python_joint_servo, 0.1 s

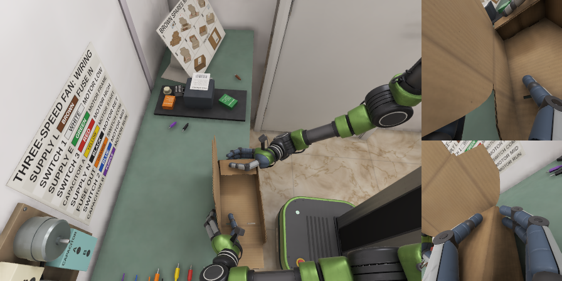R joints -3 -1 53 134 -73 -28, 558 -90 927, 97 25 2, 23 -83 -51, 30, tips 0 -24 146, 12 21 146, -12 24 147. L joints 9 23 51 43 -98 -50, 594 99 914, 36 -87 -34, -78 -8 -62, 50, tips 0 62 144, 12 -6 144, -12 -3 143. Torso joints 756. Base. Camera 559 306 1706, 9 -52 -85, -99 -12 -4
right.servo_j([-0.058, -0.016, 0.932, 2.332, -1.273, -0.497])
right.gripper.move(0.030)
right.move_thumb(0.000, -0.024, 0.146)
right.move_index(0.012, 0.021, 0.146)
right.move_middle(-0.012, 0.024, 0.147)
left.servo_j([0.159, 0.397, 0.882, 0.743, -1.704, -0.873])
left.gripper.move(0.050)
left.move_thumb(0.000, 0.062, 0.144)
left.move_index(0.012, -0.006, 0.144)
left.move_middle(-0.012, -0.003, 0.143)
torso.move(0.756)
base.move(0.000, 0.000, 0.000)

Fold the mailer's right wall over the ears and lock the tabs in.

right.servo_j([-0.070, -0.103, 1.169, 2.127, -0.986, -0.288])
right.gripper.move(0.028)
right.move_middle(-0.012, 0.020, 0.147)
left.servo_j([0.151, 0.372, 0.886, 0.723, -1.633, -0.912])
left.gripper.move(0.068)
left.move_thumb(0.000, 0.073, 0.142)
left.move_index(0.012, -0.005, 0.144)
left.move_middle(-0.012, -0.003, 0.144)
torso.move(0.755)
base.move(0.000, 0.000, 0.001)
